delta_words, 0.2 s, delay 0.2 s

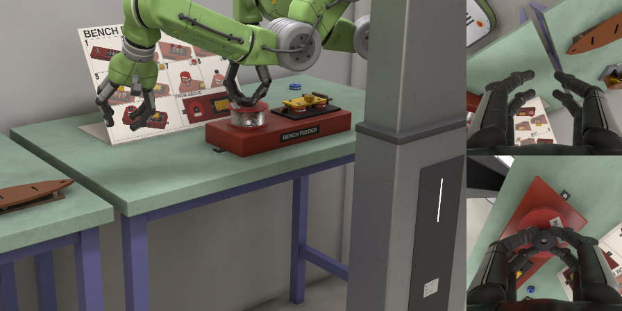R 35 454 1707, 0 100 0, -97 0 24, 16, tips 20 -16 145, 18 16 145, -18 16 145, -18 -17 145. L -220 412 1403, -28 91 30, -95 -22 -21, 30, tips 18 23 146, 18 -23 146, -18 -23 147, -18 23 147. Base. Camera 569, 0 33 94, 100 0 0

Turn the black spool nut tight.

R up 1 away 1 cw 10 close 15t499524487i502465479m502464478r502537478 L right 0 close 1t500500500i500501500m500501500r500500500 B500500500
